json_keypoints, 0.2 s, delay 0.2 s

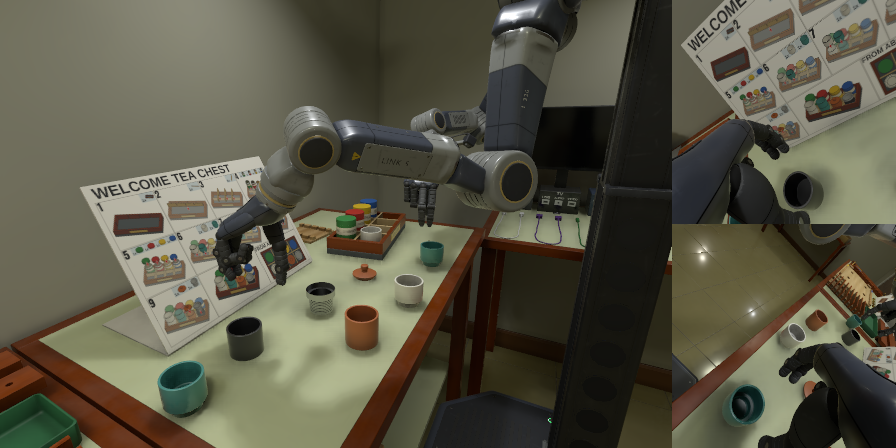R 274 72 122, 0 0 -100, -21 98 0, 69, tips 15 5 124, 23 89 125, 6 89 125, -10 40 66, -22 40 59. L 418 516 128, 0 -1 -100, -99 -17 0, 69, tips 15 -5 124, 23 -88 126, 6 -89 126, -10 -40 66, -22 -39 60. Base. Camera 47 896 368, 48 -82 -30, -87 -50 -3
{"right": {"points": [273.9, 72.5, 241.9, 283.6, 28.5, 122.1, 264.6, 115.6, 121.7], "thumb": [14.6, 4.6, 124.1], "index": [23.5, 88.5, 125.1], "middle": [5.9, 88.9, 124.9], "ring": [-10.1, 40.2, 66.0], "little": [-21.6, 39.5, 59.3]}, "left": {"points": [418.8, 516.5, 247.6, 374.6, 508.0, 127.8, 462.0, 523.2, 127.4], "thumb": [14.7, -5.0, 124.5], "index": [23.4, -88.4, 125.6], "middle": [6.3, -89.0, 125.6], "ring": [-9.8, -40.3, 66.1], "little": [-21.5, -38.8, 60.0]}, "base": [0.0, 0.0, 0.000]}

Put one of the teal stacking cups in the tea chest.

{"right": {"points": [258.5, 78.5, 204.6, 270.1, 34.9, 84.8, 247.2, 121.2, 84.4], "thumb": [14.6, 4.5, 124.1], "index": [23.5, 88.7, 125.1], "middle": [5.9, 89.1, 124.9], "ring": [-10.2, 40.2, 65.6], "little": [-21.4, 39.5, 59.4]}, "left": {"points": [418.8, 615.0, 246.9, 379.4, 594.2, 127.0, 457.7, 635.2, 126.7], "thumb": [14.8, -4.9, 124.5], "index": [23.4, -88.6, 125.6], "middle": [6.3, -89.2, 125.6], "ring": [-9.9, -40.3, 66.2], "little": [-21.3, -38.8, 60.1]}, "base": [0.0, -0.1, 0.000]}
